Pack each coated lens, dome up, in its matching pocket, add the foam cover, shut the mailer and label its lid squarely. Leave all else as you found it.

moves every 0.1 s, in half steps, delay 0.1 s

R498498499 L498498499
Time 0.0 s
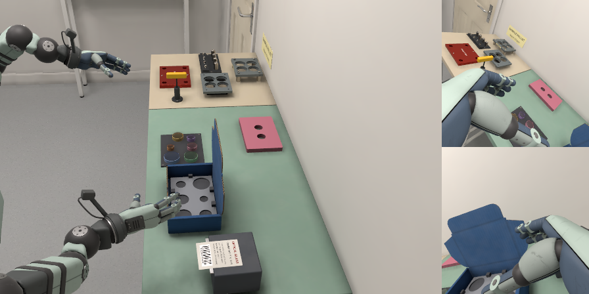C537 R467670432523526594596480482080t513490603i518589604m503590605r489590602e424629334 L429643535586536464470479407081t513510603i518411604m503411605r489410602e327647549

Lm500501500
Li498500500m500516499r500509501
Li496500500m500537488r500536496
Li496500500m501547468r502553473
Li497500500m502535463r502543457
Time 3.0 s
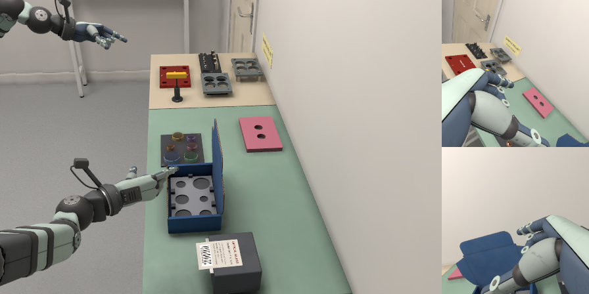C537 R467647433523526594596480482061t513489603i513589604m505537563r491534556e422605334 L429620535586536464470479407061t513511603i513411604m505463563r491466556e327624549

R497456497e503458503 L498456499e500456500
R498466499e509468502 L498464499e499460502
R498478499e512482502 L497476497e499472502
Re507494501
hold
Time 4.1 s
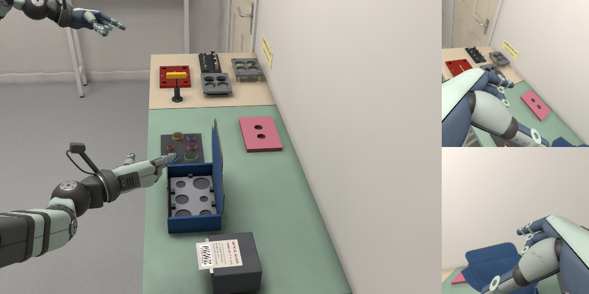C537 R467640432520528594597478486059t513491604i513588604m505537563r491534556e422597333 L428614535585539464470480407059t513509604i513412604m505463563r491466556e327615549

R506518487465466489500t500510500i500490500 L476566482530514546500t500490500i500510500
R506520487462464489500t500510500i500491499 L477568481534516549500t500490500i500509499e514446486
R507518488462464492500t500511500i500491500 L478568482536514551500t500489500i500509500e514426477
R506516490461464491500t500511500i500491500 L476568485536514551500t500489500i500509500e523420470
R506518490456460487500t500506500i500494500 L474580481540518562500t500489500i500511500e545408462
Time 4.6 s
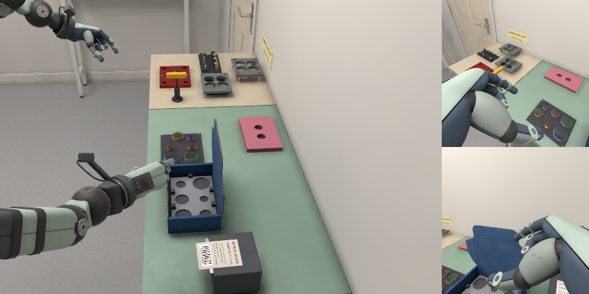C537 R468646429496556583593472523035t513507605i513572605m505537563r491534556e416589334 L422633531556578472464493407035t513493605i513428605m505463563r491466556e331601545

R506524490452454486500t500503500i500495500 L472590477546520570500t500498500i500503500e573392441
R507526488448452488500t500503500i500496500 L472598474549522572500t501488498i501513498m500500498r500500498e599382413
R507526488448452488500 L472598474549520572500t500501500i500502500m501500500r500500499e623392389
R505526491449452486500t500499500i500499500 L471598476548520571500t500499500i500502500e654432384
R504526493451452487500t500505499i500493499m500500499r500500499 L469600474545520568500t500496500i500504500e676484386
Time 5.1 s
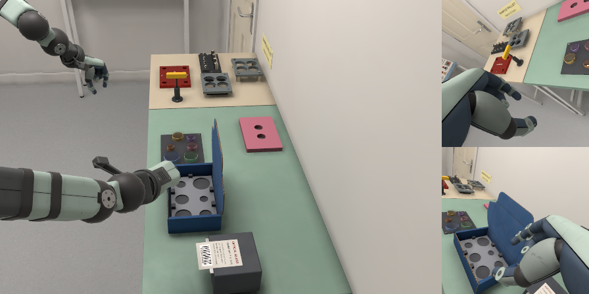C537 R470654425478587543570483569025t513513604i513565605m505537563r491534556e418580350 L413658526494600508448504415019t513484604i513440605m505464562r491466555e360576522

R502524494451454487500t500501500i500499500m501500500 L471600476541520563500t501485497i501514497m500500498r500500498e673516374
R501524496456460487500t500503500i500498500 L473590480535516555500t499500500i499499500m499500500r500500501e649534361
R498518496468470492500t500500501i500502500 L479564485525512539500i499493501e602538384
R495510496481482495500 L483538489515508523500m500500501e559530419
R497502497491492498500 L490516494508504509500
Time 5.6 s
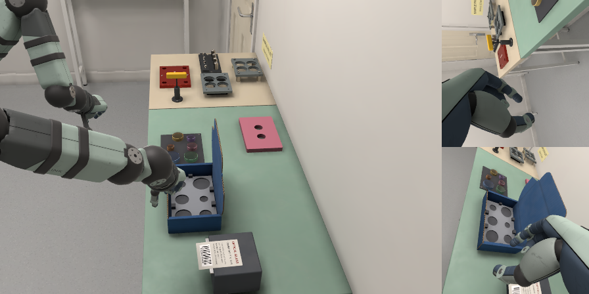C537 R472661423479598500541508591022t513515605i513562605m506537563r491534555e420575367 L406680522453579541435500424017t513481604i513440605m505464562r491466555e392582492

Li500499500
Rt500500499
R497500503
B500501499
B504506492
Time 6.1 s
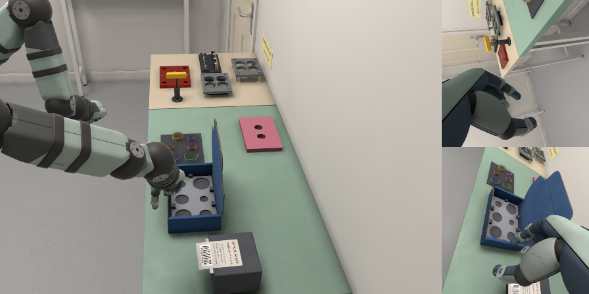C537 R471661422480598497539510591022t513515604i513563605m506537563r491534555e420575368 L405681522452576543434500425020t512483604i513438605m505464562r491466556e394583490

B510515479
B517527463
B523537449
B528544439
B532549432
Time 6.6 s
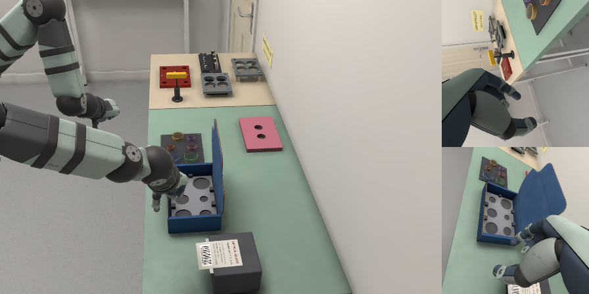C537 R474661420480598500550510586022t513515604i513563605m506537563r491534555e417576374 L421681527458576548425500434020t512483604i513438605m505464562r491466556e408583499

B535551428
B534551428
B531547433
B528543439
B523535451
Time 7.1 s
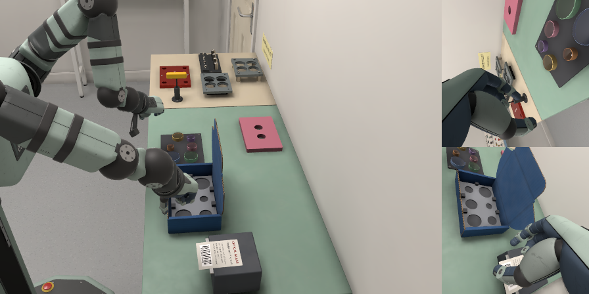C537 R480661416480598505570511570022t513515604i513563605m506537563r491534555e412575385 L455681533471577558411500455020t512483604i513438605m505464562r491466556e435583509

B516526465
B509514480
hold
hold
hold
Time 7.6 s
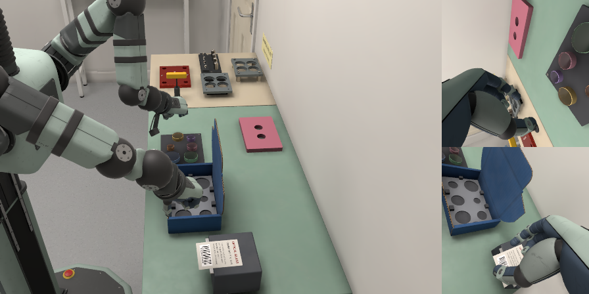C537 R482661414481598507576510564022t513515604i513563605m506537563r491534555e411575388 L468681533476577560407500463020t512483604i513438605m505464562r491466556e443583510

hold
hold
hold
hold
hold
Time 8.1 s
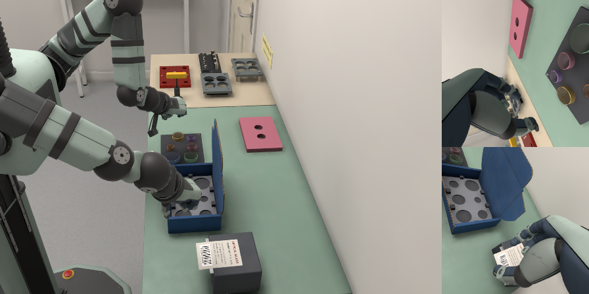C537 R481661414481598507576511564022t513515604i513563605m506537563r491534555e411575388 L468681533476577560407500463020t512483604i513438605m505464562r491466556e443583510

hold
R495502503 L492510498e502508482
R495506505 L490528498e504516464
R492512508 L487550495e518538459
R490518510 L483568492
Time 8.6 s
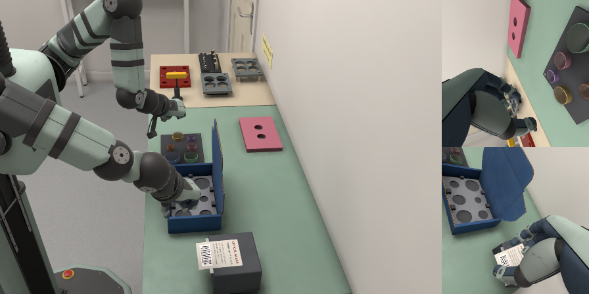C537 R481662415481598507576510564022t513515604i513563605m506537563r491534555e411576389 L466685532477576560407500463020t512483604i513438605m505464562r491466556e444587504

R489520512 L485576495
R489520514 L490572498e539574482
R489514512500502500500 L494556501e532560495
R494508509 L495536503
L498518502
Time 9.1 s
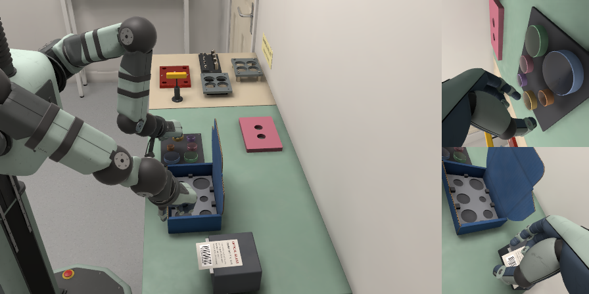C537 R479667417481598507577510563022t513515604i513563605m506537563r491534555e412576389 L464702531476576560407500463020t512483604i513438605m505464562r491466556e452603499

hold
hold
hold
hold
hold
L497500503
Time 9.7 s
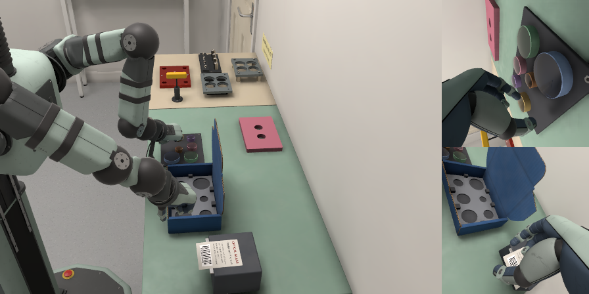C537 R479667417481598507577510563022t513515604i513563605m506537563r491534555e412576389 L464704531477576560407500463020t512483604i513438605m505464562r491466556e452604499

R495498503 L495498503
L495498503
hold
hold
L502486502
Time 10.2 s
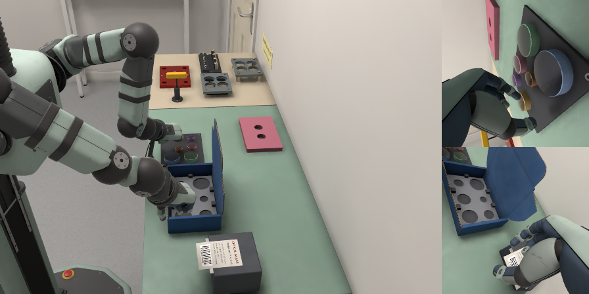C537 R478667417481598507577510563022t513515604i513563605m506537563r491534555e412576389 L464704531477576560407500463020t512483604i513438605m505464562r491466556e452604499

L508472502500502500500
L510458502
L512456503500504500500
L513478499500510500500
L514506493500516500500
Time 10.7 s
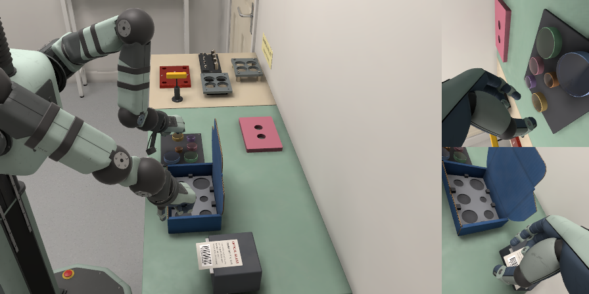C537 R478667418481598507577510563022t513515604i513563605m506537563r491534555e412576389 L467696531480576561405500469020t512483604i513438605m505464562r491466556e449595502

L515528487500530500500
L516538483498542500500
L510532484498538500500
L504520491500526500500
L501510496
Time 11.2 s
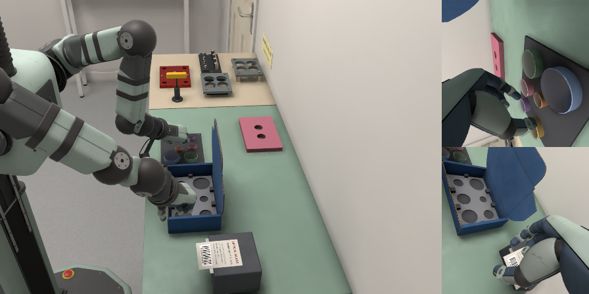C537 R478667417481598507577510563022t513515604i513563605m506537563r491534555e412576389 L471703527497576564400500496020t512483604i513438605m505464562r491466556e451602497

L498504500498504500500
hold
hold
L499510504
R498498502 L501520506t500495500i500504500m500500499r500500499
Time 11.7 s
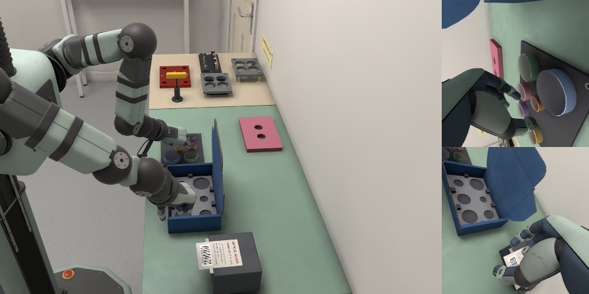C537 R478667417481598507577510563022t513515604i513563605m506537563r491534555e412576389 L471704527498577564400500497020t512483604i513438605m505464562r491466556e452604497

L501526504t501499500i500501500m499500500r501500500
L499524504m500500501
L498514502m500500501
Lt500501500
Lr499500500
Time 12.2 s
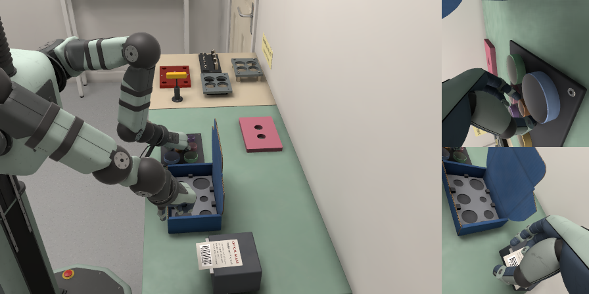C537 R478667417481598507577510563022t513515604i513563605m506537563r491534555e412576389 L472709528498577564400500497018t513482604i513439605m505464563r492466556e453609496

hold
Lt500499500i500501500
Lt500496500i500504500
hold
Lt500496500i500505500
Lt500496500i500505500
Li500505500
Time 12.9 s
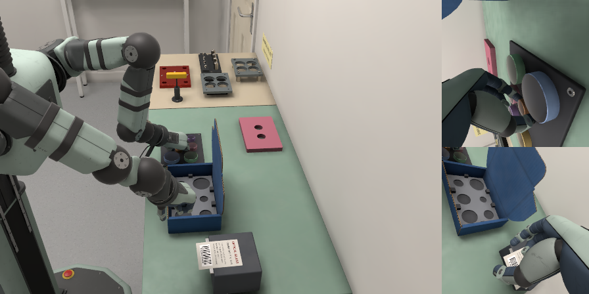C537 R478667417481598507577510563022t513515604i513563605m506537563r491534555e412576389 L472709528498577564400500497012t513478604i513444605m505464563r491466556e453609496

Lt499500500i500501500
Lt500496499i501505499m500500499r500500499
Lt500491498i501509497m500500497r500500497
Lt501489497i501511496
Li501510497m500500497
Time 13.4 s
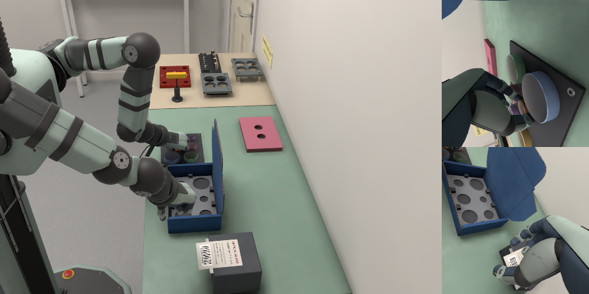C537 R478667417481598507577510563022t513515604i513563605m506537563r491534555e412576389 L472709528498577564400500497010t513477604i513446605m505464561r491466554e453609496

Lt501488497i501510497m500500497r500500498
Li502510497r500500498
Lm500500497r500500498
L500496502r500500498
L500482502
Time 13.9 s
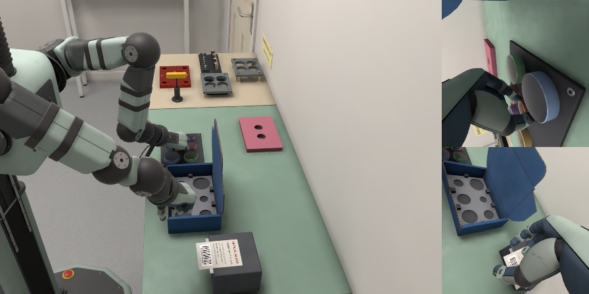C537 R478667417481598507577510563022t513515604i513563605m506537563r491534555e412576389 L472709528498577564400500497009t513477604i513446605m505463557r491466551e453608496

L498462502m500500498r500499498
L499436496500502500500e479438520
L502422484500508500500e470422524
L510428455500522500500m500499498r500499498e462428512
L519446426500536500500e464448496
